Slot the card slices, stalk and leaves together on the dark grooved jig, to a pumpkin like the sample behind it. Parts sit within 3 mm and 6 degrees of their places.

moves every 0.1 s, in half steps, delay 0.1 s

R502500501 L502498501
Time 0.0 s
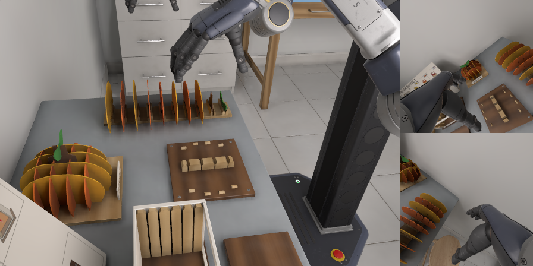C537 R470573486500600500401500484096t515488623i521606624m504606625r487607622l472604602e548575479 L506570392500600500599500516096t515512623i521394624m504394625r487393622l472396602e583566360

B496496497
R502498504 B486488490
L504496508 B475479483
B469474478
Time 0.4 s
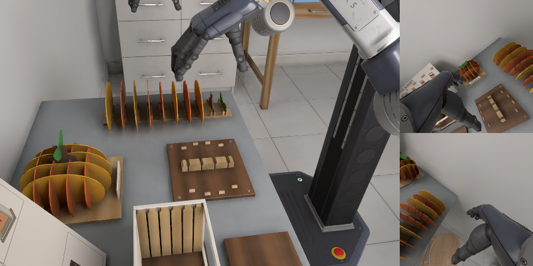C537 R473573491501600501401501486096t515488623i521606624m504606625r487607622l472604602e550575483 L507571397501600501599499514096t515512623i521394624m504394625r487393622l472396602e583566363

B470474479
R502500501 B478481485
hold
hold
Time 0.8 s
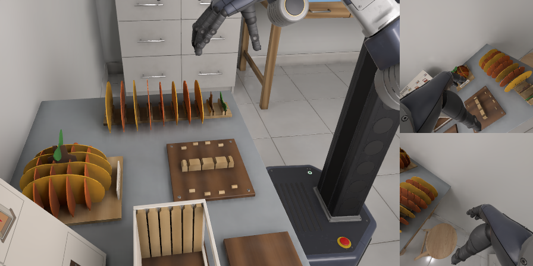C537 R486572513500600499400500492096t515488623i521606624m504606625r487607622l472604602e561575498 L515569417500600499600500508096t515512623i521394624m504394625r487393622l472396602e587566376

hold
hold
hold
hold
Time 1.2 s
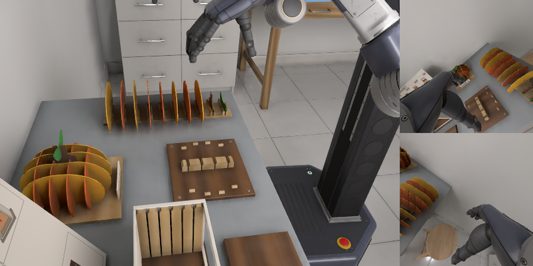C537 R484573509501600501400501491096t515488623i521606624m504606625r487607622l472604602e561575497 L512571413501600500600499509096t515512623i521394624m504394625r487393622l472396602e587566376

hold
hold
hold
hold
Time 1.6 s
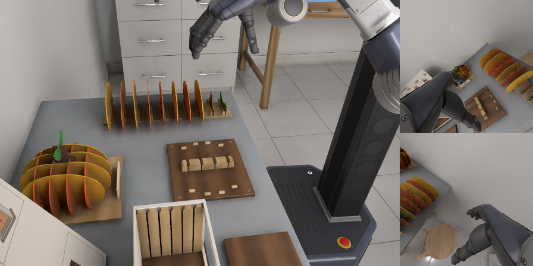C537 R485573510500600500400500491096t515488623i521606624m504606625r487607622l472604602e562575498 L513570414500600500600500509096t515512623i521394624m504394625r487393622l472396602e587566376

hold
Li499500500m500508500r500502501
Li497500500m500530494r500525500l501510505
Li495500500m501553474r501555484l504540505
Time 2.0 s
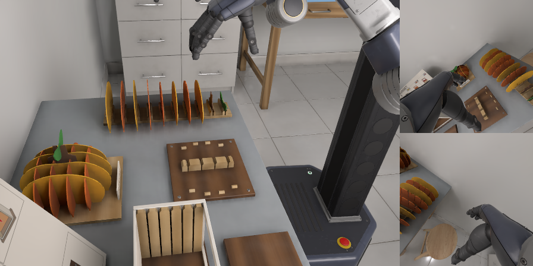C537 R485573510500600500400500491096t515488623i521606624m504606625r487607622l472604602e562575498 L513570414500600500600500508096t515512623i521394624m504398625r487395622l472396602e587566376

Li495500500m502552453r502560458l507562484
Lm502531457r502539446l506553457
Lm501510474l503526456
Ll500503472
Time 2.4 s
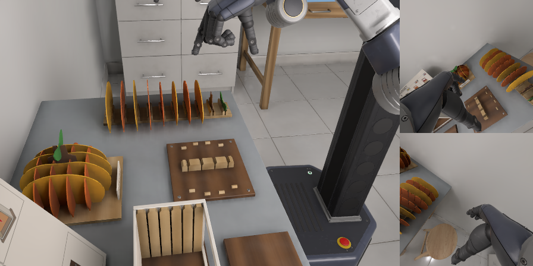C537 R484573510500600500400500491096t515488623i521606624m504606625r487607622l472604602e562575498 L513570414500600500600500509072t515512623i515395624m506456579r489460575l479462578e587566376

Lr501500496l500499493
Ll501500498
Lr500500499l501500498
Ll501500498
L502500504t500496501i500510502l500499498
L495504514500498500500t500488502i500517502
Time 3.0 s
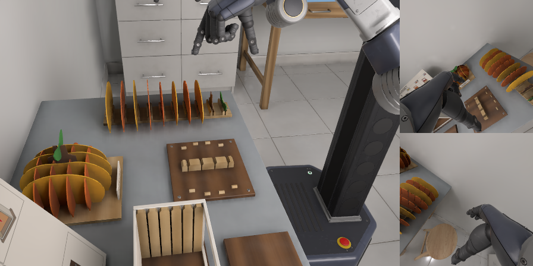C537 R485573510500600500400500491096t515488623i521606624m504606625r487607622l472604602e562575498 L513570414500600500600500508072t515512623i515395624m506457575r490460566l479462561e587566376

L488508528499496502500t500489501i500516501
L480514544499496502500t500487500i500511500
L475520555501496503500t500490500i500511500
L473522561499494504500t500489500i500512500
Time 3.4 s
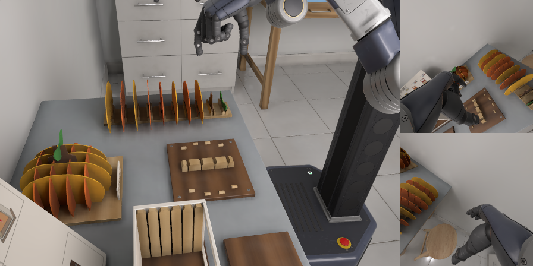C537 R485573510500600500400500491096t515488623i521606624m504606625r487607622l472604602e562575498 L510572419500600500599500511050t515500625i515413625m506457575r490460566l479461560e582567378

L472522563499492504500t500488500i500511500
L473522561501492503500t500489500i500512500e448500523
L471524560499494502500t500490500i500512500
L471526560498494503500t500491500i500513500
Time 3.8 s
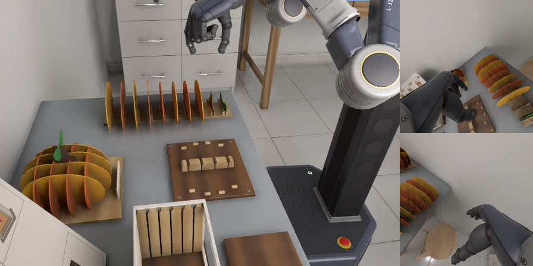C537 R485573510500600500400500491096t515488623i521606624m504606625r487607622l472604602e562575498 L504578433498600500599502516029t515486625i515426626m506457574r490460566l479461560e571568383

L474530560499492504500t500490500
L474534557499492504500t500489500i500506500
L475538555501494503500t500489500i501504500
L478544550501494503500t500497499i501506499e478508529
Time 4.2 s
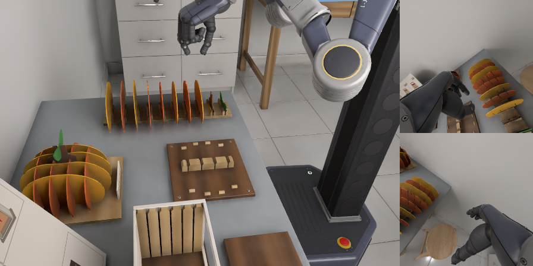C537 R484573510500600500400500491096t515488623i521606624m504606625r487607622l472604602e562575498 L497585445496600499598505522011t515474625i515439626m506457574r490460566l479461560e562569391

L482550541499494504500t501487496i503516495m500500498r500500498l500500498e489508524
L489558527499496504500t500498499i500502499m500499500r501500500l501500500e507516519
L495562514501496503500t501490497i501506497m500500498r500500499l500500499e521522512
L501554506t501486495i501510495m500500497r500500497l500500497e523518506
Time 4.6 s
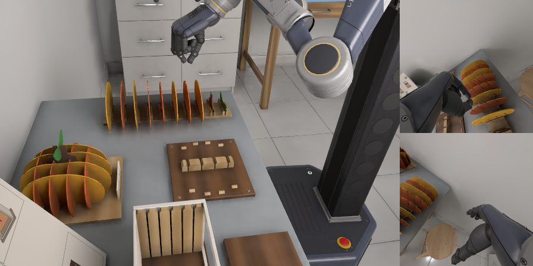C537 R484573510500600500400500491096t515488623i521606624m504606625r487607622l472604602e562575498 L492596454494600498596507525000t516464623i518450623m506456573r490460565l479461559e559572397

L502542501t501485495i502513494l501500497e519512501
L503532499t500492498i501507498m500500497r500500497l501499497
L502522501t499506502i498490503m500500503r500500504l500500503
L502510501i499490503m500500502r500499503l500500502
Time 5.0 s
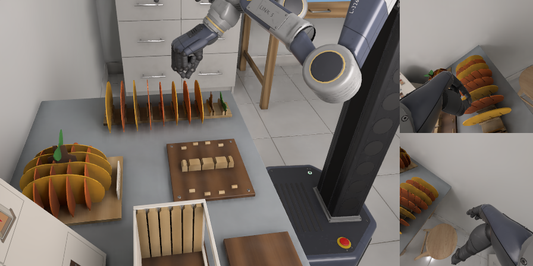C537 R485573510500600500400500491096t515488623i521606624m504606625r487607622l472604602e562575498 L492606455493600498596507527000t515460622i517450623m506456570r490460562l479461556e564575398

Lm500500502r500499503
Li499496501m500500502r500500501l500500501
hold
Lt500500501m500500501
hold
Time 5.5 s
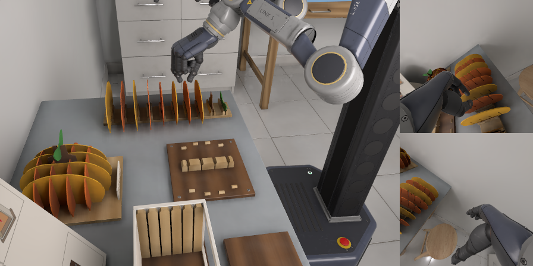C537 R485573510500600500400500491096t515488623i521606624m504606625r487607622l472604602e562575498 L492608455493600498596507527003t515466624i516440626m506456574r490460566l479461559e564575398

hold
L503498502
hold
hold
hold
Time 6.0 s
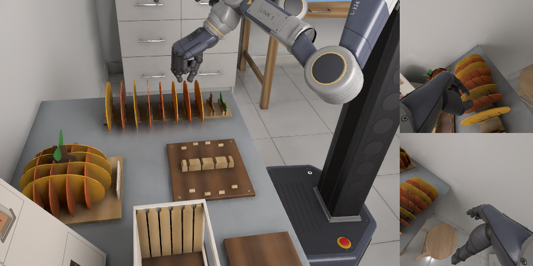C537 R485573510500600500400500491096t515488623i521606624m504606625r487607622l472604602e562575498 L492608455493600498596507527002t515466625i516440626m506456574r490460566l478461559e564575398

L504512501
L504526501
L504530501
L503526499
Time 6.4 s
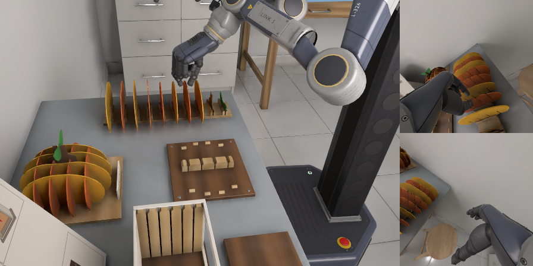C537 R485573510500600500400500491096t515488623i521606624m504606625r487607622l472604602e562575498 L493611455493600499596507527002t515466625i516440626m506456574r490460566l478461559e566576398

L502514501
hold
L502500501
hold
Lt500495500i500504500
Lt500494500i500505500
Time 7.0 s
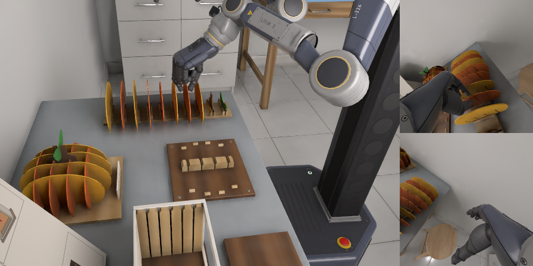C537 R485573510500600500400500491096t515488623i521606624m504606625r487607622l472604602e562575498 L493614455493600498596507527002t515466625i516440626m506456574r490460566l478461559e568577399

Li501505500
Lt501494500i501506500
Lt501496499i501504499
Lt501492497i501508497m500500497r500500497l501500498
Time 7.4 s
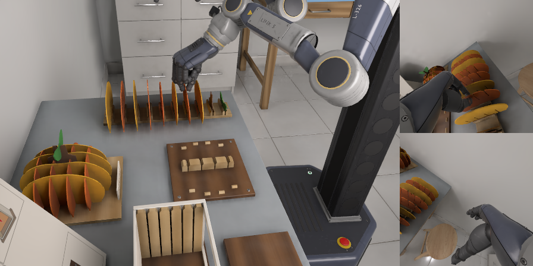C537 R485573510500600500400500491096t515488623i521606624m504606625r487607622l472604602e562575498 L493614455493600498596507527000t515460625i516445626m506456574r490460566l478461559e568577399

hold
Lt500492497i501509497m500500497r500500497l501500497
L502496501m500500497r500500497
L503482502t501492498m500500497r500500497l500500498
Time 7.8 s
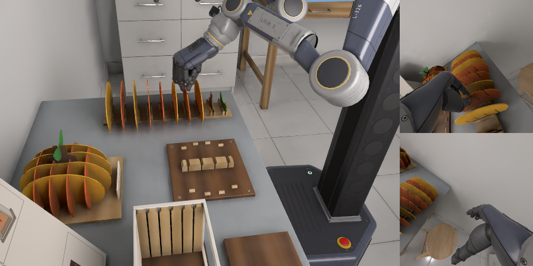C537 R485573510500600500400500491096t515488623i521606624m504606625r487607622l472604602e562575498 L493614455493600498596507527000t515459624i516446626m506456571r490460563l479461557e568577399

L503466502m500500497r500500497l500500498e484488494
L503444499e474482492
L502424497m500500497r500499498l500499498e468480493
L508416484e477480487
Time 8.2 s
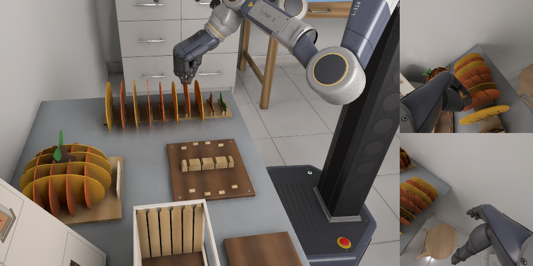C537 R485573510500600500400500491096t515488623i521606624m504606625r487607622l472604602e562575498 L493607455493600498596507527000t515459625i516447626m506456568r490460560l479461555e565575398

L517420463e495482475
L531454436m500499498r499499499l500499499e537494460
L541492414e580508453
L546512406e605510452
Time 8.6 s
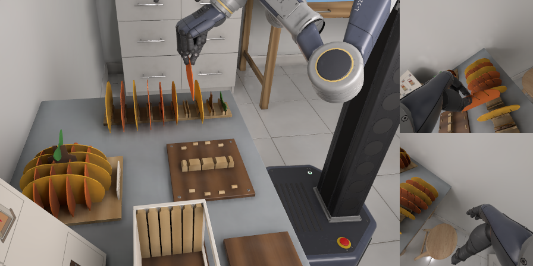C537 R484573510500600500400500491096t515488623i521606624m504606625r487607622l472604602e562575498 L496592446493600498596507527000t515459625i516447626m506456565r490459559l479459553e565572392

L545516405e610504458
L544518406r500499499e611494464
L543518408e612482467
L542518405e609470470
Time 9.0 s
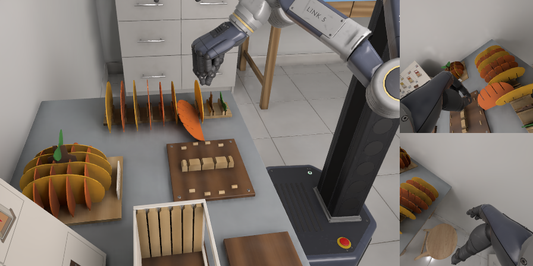C537 R485573510500600500400500491096t515488623i521606624m504606625r487607622l472604602e561575498 L506595425493600499596507526000t515458624i517448625m506455564r490458558l478459553e590573383

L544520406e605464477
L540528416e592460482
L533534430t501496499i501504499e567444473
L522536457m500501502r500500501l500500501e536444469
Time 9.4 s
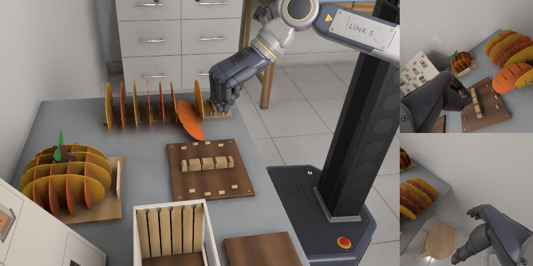C537 R485573510500600500400500491096t515488623i521606624m504606625r487607622l472604602e561575498 L515601405493600499596507526000t515458624i517448625m506455564r490458557l478459552e613565377

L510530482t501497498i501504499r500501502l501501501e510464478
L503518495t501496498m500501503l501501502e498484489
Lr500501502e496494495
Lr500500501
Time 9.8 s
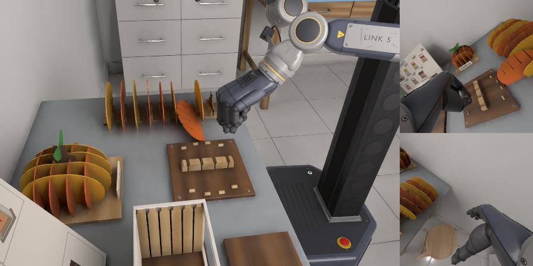C537 R484573510500600500400500491096t515488623i521606624m504606625r487607622l472604602e561575498 L518607399493600499596507526000t515459624i517448626m506456566r490459559l479460554e618557372

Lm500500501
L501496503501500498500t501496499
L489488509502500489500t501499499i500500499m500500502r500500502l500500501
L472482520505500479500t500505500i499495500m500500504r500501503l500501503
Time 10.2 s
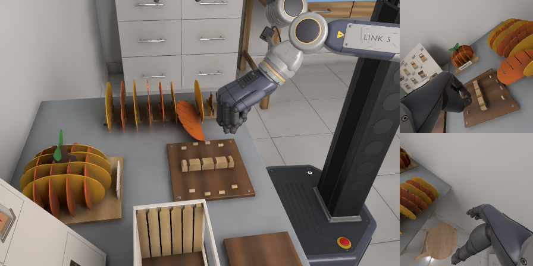C537 R485573510500600500400500491096t515488623i521606624m504606625r487607622l472604602e561575498 L518607399494600499596506527000t515459624i517448626m506456568r490459560l479460554e618556372

L452488535507500468500t500508500i499491500m500500506r500502504l500501504e377518492
L439496548511500459500t500508500l500501504e347518505
L430500557512500453500r500500502l500500502e329492510
L427500559512500453500t500502500i499498500r500500502e328472522
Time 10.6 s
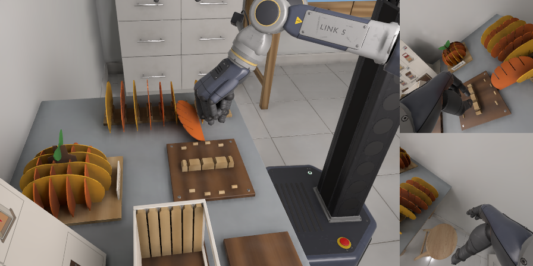C537 R484573510500600500400500491096t515488623i521606624m504606625r487607622l472604602e562575498 L509605406517598505595482526002t515466624i516441625m506456574r490460564l478461558e593558370

L427500562512500453500e339464541
L428500560512500453500r500500501
L434504555512502457500t500499500
L443510549510502463500
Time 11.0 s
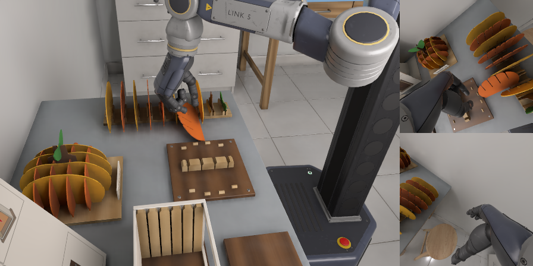C537 R484573510500600500400500491096t515488623i521606624m504606625r487607622l472604602e562575498 L494605418552584514581446523005t515468624i515439625m506456574r490460566l478461559e557551378

L454522539507500471500
L476548525503498485500
L497564512
L514554505
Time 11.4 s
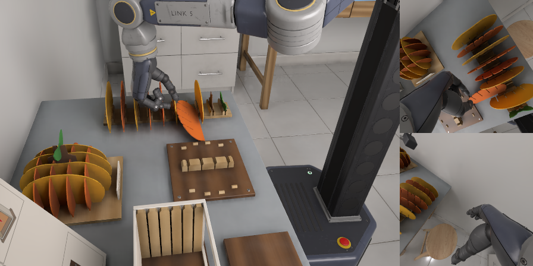C537 R484573510500600500400500491096t515488623i521606624m504606625r487607622l472604602e562575498 L484610427570569519567428518004t515467624i515439625m506456574r490460566l478461559e540548395

L523536506
L523524506
L520518506e510508492
L518514505
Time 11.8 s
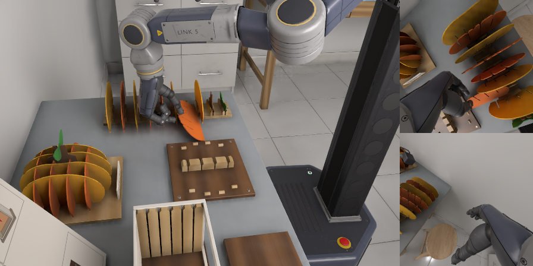C537 R485573510500600500400500491096t515488623i521606624m504606625r487607622l472604602e562575498 L488620429569570518567428519004t515467624i515439625m506456574r490460566l478461559e542553395

L517512504
hold
hold
hold
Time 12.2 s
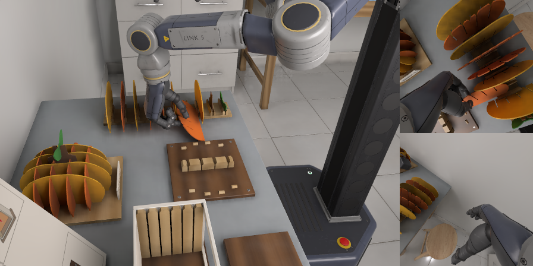C537 R485573510500600500400500491096t515488623i521606624m504606625r487607622l472604602e562575498 L490623429569570519567428519004t515467624i515439625m506456574r490460566l478461559e544554394

L501500503t500496500i500504500
hold
Li500504500
Lt500497500i500505500
Lt500497500
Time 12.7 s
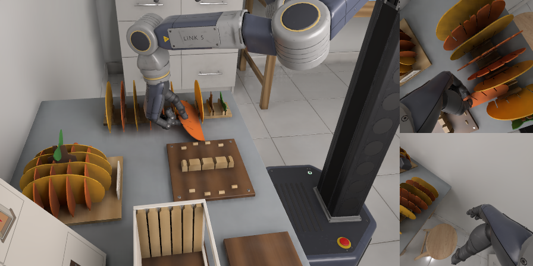C537 R484573510500600500400500491096t515488623i521606624m504606625r487607622l472604602e562575498 L490623429569570518567428519000t515463624i516443626m506456574r490460566l478461559e544554394

Li501505500
Lt500497500
Lt500501500
Lt501496499i501506498m500500499r500499499
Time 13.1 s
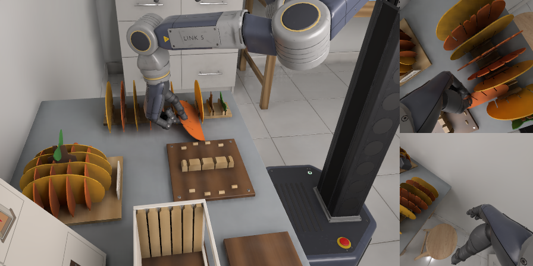C537 R485573510500600500400500491096t515488623i521606624m504606625r487607622l472604602e562575498 L490623429569570519567428519000t515461624i516446626m506456574r490460566l478461559e544554394

Lt501493498i501508497m500500497r500500497l501500497
L502494501
L503488499t501492498i501507498m500500497r500500497
L503478499m500500497r500500497l501500498
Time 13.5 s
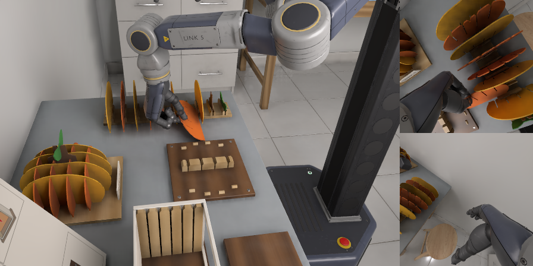C537 R485573510500600500400500491096t515488623i521606624m504606625r487607622l472604602e562575498 L490623429569570518567428519000t515461624i517448626m506456572r490460564l479461557e544554394

L502468501m500500497r500500497l500500498
L503458502m500500497r500500497l500500498
L503440502
L502424501m500500497r500499498l500499498
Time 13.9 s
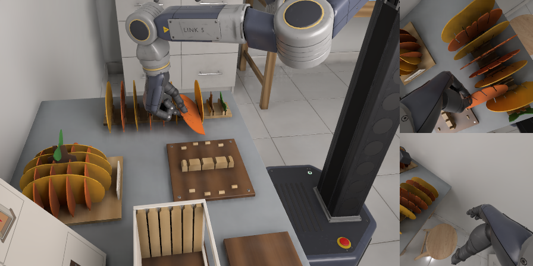C537 R485573510500600500400500491096t515488623i521606624m504606625r487607622l472604602e562575498 L490616429569570518567429519000t515461625i517448626m506456568r490460560l479461555e544552392

L502418501e490464486
L503416499501500503500e493462481
L509416494497500515500m500499498r499499499l500499499
L518426483493500524500
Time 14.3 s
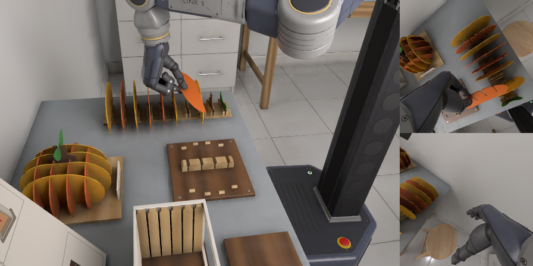C537 R484573510500600500400500491096t515488623i521606624m504606625r487607622l472604602e562575498 L490599429568571519568430519000t515461625i517448626m506456566r490460558l479460553e544546388

L538454461491500528500
L551478443492500530500
L557492437492500533500e598518441
L559496438492500533500e607518449
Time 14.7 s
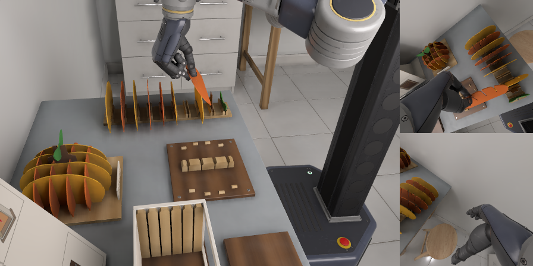C537 R485573510500600500400500491096t515488623i521606624m504606625r487607622l472604602e562575498 L497588420551585514582447523000t515461625i517448626m506455564r490459558l478459552e556546376

L559496438490500532500
L556498439490500532500
L556498439490500532500
L557502440492500530500e639528505
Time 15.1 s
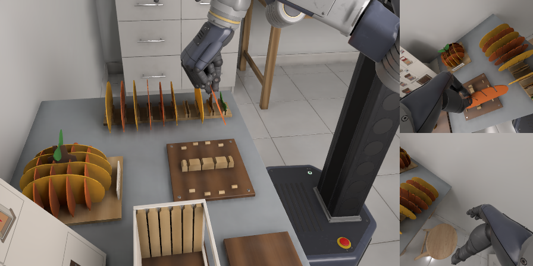C537 R485573510500600500400500491096t515488623i521606624m504606625r487607622l472604602e561575498 L508588406527596508592472526000t515461625i517448626m506455564r490459558l478459552e583551367

L552518444492500530500e645532525
L543536454492500530500e635538547
L526554476491500528500e606540557
L509562497493500522500e569522541
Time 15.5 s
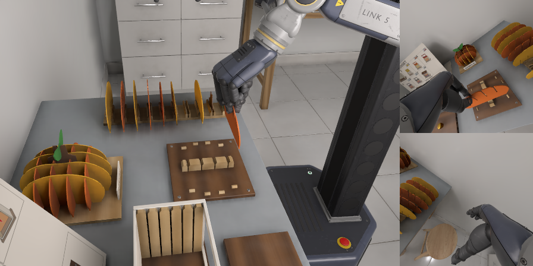C537 R485573510500600500400500491096t515488623i521606624m504606625r487607622l472604602e562575498 L518593393503600501596497527000t515461625i517448626m506455564r490459558l478459552e614559372

L502552504e534502513
L503534502e511492498
L503516499e503494495
Le501498496
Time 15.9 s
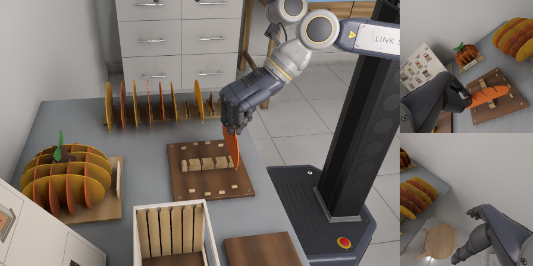C537 R484573510500600500400500492096t515488623i521606624m504606625r487607622l472604602e562575498 L519604393494600498596507527000t515461625i517448626m506455564r490459558l478459552e623561377

hold
hold
hold
L502510501505498503500e504486491
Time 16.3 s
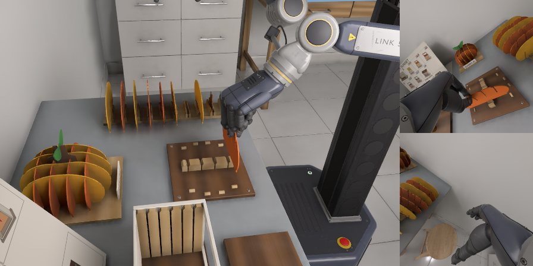C537 R485573510500600500400500491096t515488623i521606624m504606625r487607622l472604602e561575498 L519605392494600498596506527000t515461625i517448626m506455564r490459558l478459552e623560377

L503520502509498504500e507476486
L503514502508498503500e504482491
L502504501e501494496
Le498500499
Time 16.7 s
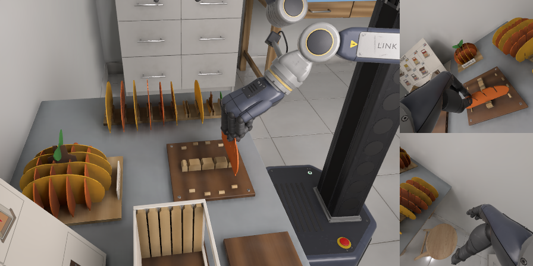C537 R485573510500600500400500491096t515488623i521606624m504606625r487607622l472604602e562575498 L519608392492600503596507529000t515461625i517448626m506455564r490459558l478459552e624557375

hold
hold
Lt502492497i501506498r500499499
L502498504
hold
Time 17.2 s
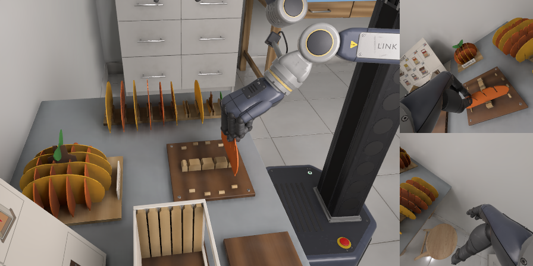C537 R485573510500600500400500491096t515488623i521606624m504606625r487607622l472604602e561575498 L519608393492600503596507529000t515461624i517449626m506455564r490458557l478459552e624557375

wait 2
L501500503
L499504502499502497500e486488486
L499506502e485480480
L502506501e490484486
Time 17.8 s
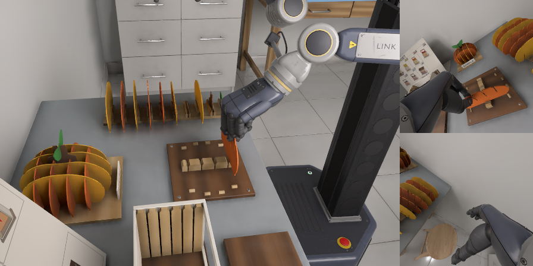C537 R485573510500600500400500491096t515488623i521606624m504606625r487607622l472604602e561575498 L519608393493600503596506528000t515461624i517449625m506455564r490458557l478459552e623556374

L503508502e494490491
L503512502e494490491
L502514501e493492493
L502514501e492494494
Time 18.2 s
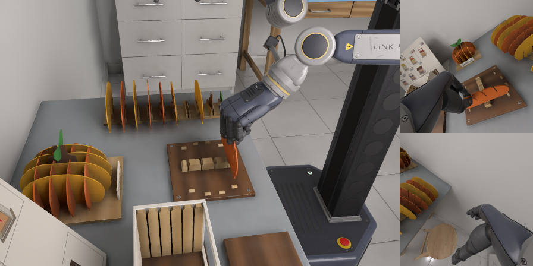C537 R485573510500600500400500491096t515488623i521606624m504606625r487607622l472604602e561575498 L519611393493600503596506528000t515461624i517449625m506455564r490458557l478459552e622553371

L501514503e492492494
L501512503e493492493
L503510502e491490492
L502506501e491490492
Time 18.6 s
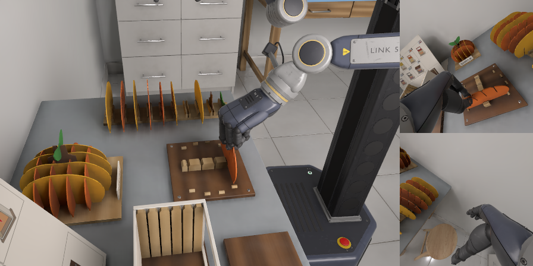C537 R485573510500600500400500491096t515488623i521606624m504606625r487607622l472604602e562575498 L519614393493600503596506528000t515461624i517449625m506455564r490458557l478459552e620551370

Le493494496
hold
hold
Lt501495499i500502500
Lt501500500i500499500
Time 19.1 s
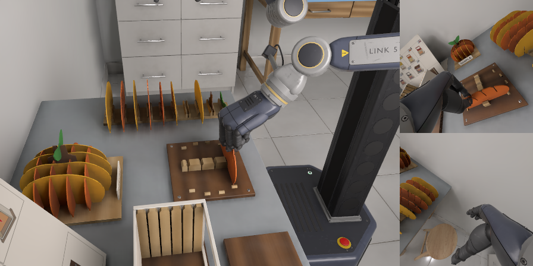C537 R485573510500600500400500491096t515488623i521606624m504606625r487607622l472604602e562575498 L519615393493600503596506528000t515461624i517449625m506455564r490458557l478459552e620550369

Lt500502500i500499500
Lt500504500i500499501
Lt500504500i500497501
Lt500506500i499493500m500501503r500500502l500500502
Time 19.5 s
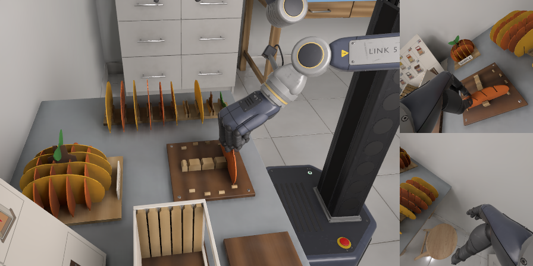C537 R485573510500600500400500491096t515488623i521606624m504606625r487607622l472604602e562575498 L519615393493600503596506528000t515463624i517447626m506455564r490458557l478459552e620550369

Lt500502500m500501505r500500504
Lt500499500i499496499m500500506r500501503l501502505
Lr500503504
Lm500499503r500502504l500500503
